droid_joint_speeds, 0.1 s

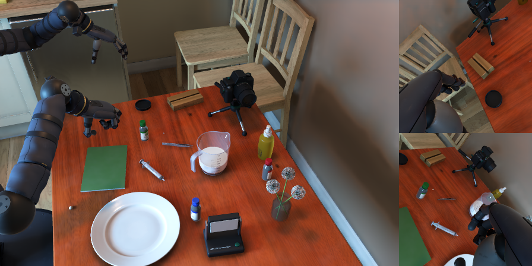R joints 79 52 -66 123 65 -82 47, 497 -148 1003, 0 -1 -100, 93 36 0, 30, tips 16 15 109, 16 76 108, 6 44 75, -10 40 67, -22 39 59. L joints 56 47 -34 113 49 -98 40, 555 255 1001, 0 0 -100, -100 0 0, 96, tips 15 12 123, 21 -106 124, 4 -106 125, -12 -107 122, -28 -104 102. Torso joints 641. Base. Camera 540 -1052 1782, 20 71 -68, 96 -27 -1

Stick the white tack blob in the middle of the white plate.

[-0.25, 0.28, 0.01, 0.11, 0.23, 0.46, -0.78, 0.83, 0.006, 0.031, 0.004, 0.000, 0.000, 0.000, 0.000, 0.000, 0.000, 0.000, 0.000, 0.000, 0.000, 0.000, 0.000, 0.00, 0.00, 0.00, 0.00, 0.00, 0.00, 0.00, 0.00, 0.000, 0.000, 0.000, 0.000, 0.000, 0.000, 0.000, 0.000, 0.000, 0.000, 0.000, 0.000, 0.000, 0.000, 0.000, 0.000, 0.000, 0.000, 0.00]
